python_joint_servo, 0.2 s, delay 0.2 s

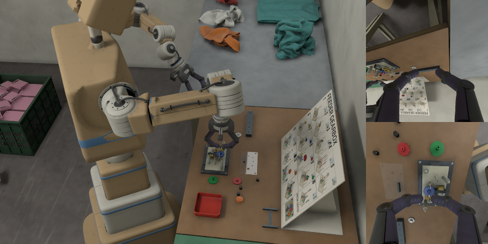R joints 99 19 -115 103 -67 2 21, 368 -177 72, 0 0 -100, -88 48 0, 13, tips 0 -15 130, 0 15 130. L joints 71 43 -87 123 -48 -36 15, 409 113 108, 46 -46 -76, 71 71 0, 35, tips 0 26 146, 0 -25 147. Torso joints 496. Base. Camera -66 -1200 1196, 21 72 -66, 94 -33 -7
right.servo_j([1.730, 0.338, -2.005, 1.798, -1.168, 0.039, 0.367])
right.gripper.move(0.013)
right.move_thumb(0.000, -0.015, 0.130)
right.move_index(0.000, 0.015, 0.130)
left.servo_j([1.241, 0.750, -1.514, 2.148, -0.838, -0.631, 0.259])
left.gripper.move(0.035)
left.move_thumb(0.000, 0.026, 0.146)
left.move_index(0.000, -0.025, 0.147)
torso.move(0.496)
base.move(0.000, 0.000, 0.000)

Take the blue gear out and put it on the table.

right.servo_j([1.696, 0.297, -2.005, 1.762, -1.156, 0.021, 0.375])
right.move_index(0.000, 0.014, 0.130)
left.servo_j([1.241, 0.751, -1.513, 2.150, -0.838, -0.630, 0.259])
left.gripper.move(0.034)
